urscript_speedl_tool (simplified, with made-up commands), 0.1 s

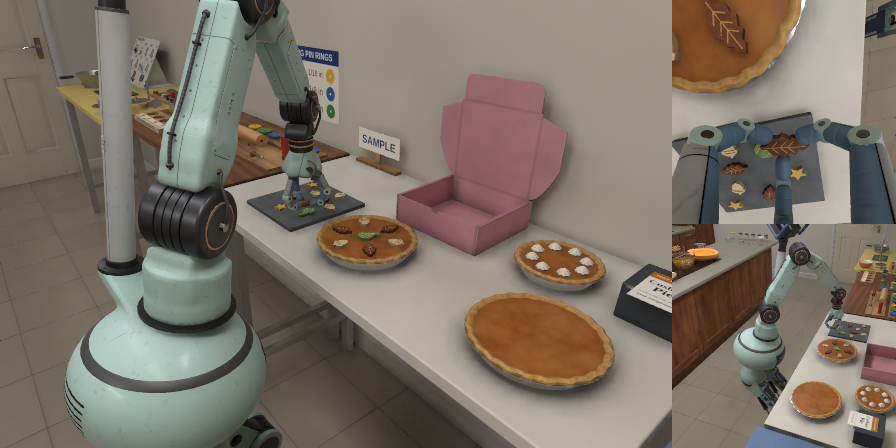R -85 500 1101, 0 100 2, -100 0 10, 29, tips 0 -22 132, 20 11 132, -21 11 132. Base. Camera 564, 0 45 89, 100 1 0

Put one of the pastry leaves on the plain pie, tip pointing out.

speedl(in_tool([0.182, -0.207, -0.002, 0.01, 0.02, 0.48]), a=5)
rq_move(229)
set_thumb([0.000, 0.000, 0.000])
set_index([0.000, 0.000, 0.000])
set_middle([0.000, 0.000, 0.000])
set_base([0.000, 0.000, 0.00])
